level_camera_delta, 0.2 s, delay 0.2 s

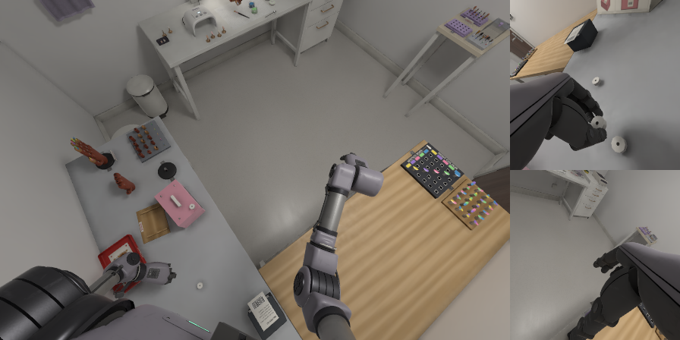R 337 737 279, 0 100 0, 38 0 93, 96, tips 15 -12 123, 26 105 124, 5 106 125, -16 106 122, -40 102 103. L -384 989 -109, 0 100 0, -98 0 20, 16, tips 14 -29 125, 22 -60 126, 5 -60 125, -12 -41 57, -28 -39 51. Base. Camera 1052, 0 93 36, 100 0 0

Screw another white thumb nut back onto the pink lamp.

R500500500 L525445603500498500485t502487496i499508497m500504499r500499499l500500500 B500500500
